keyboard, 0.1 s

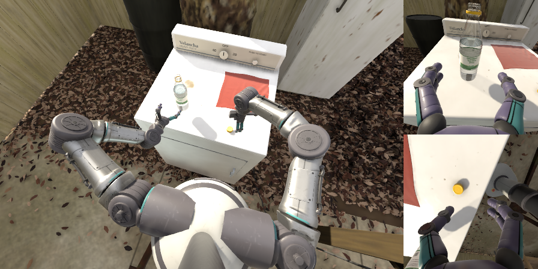R 146 605 334, 0 100 0, 9 0 -100, 46, tips 0 -29 96, 8 28 97, -8 28 97. L -135 583 395, 30 26 92, 95 0 -31, 77, tips 0 44 96, 8 -44 97, -8 -44 97. Camera 1623, 0 90 43, 100 0 0

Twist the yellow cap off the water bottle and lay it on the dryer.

esc
